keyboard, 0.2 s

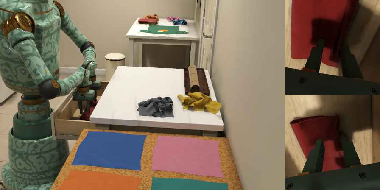R -300 766 1598, 2 100 0, -100 2 10, 30. L -286 769 1766, 3 100 1, -100 3 10, 30. Base. Camera 1461, 1 38 92, 100 -2 0

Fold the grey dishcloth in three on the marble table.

R> a6 r1 w1 j4 L> a5 r1 w1 j4
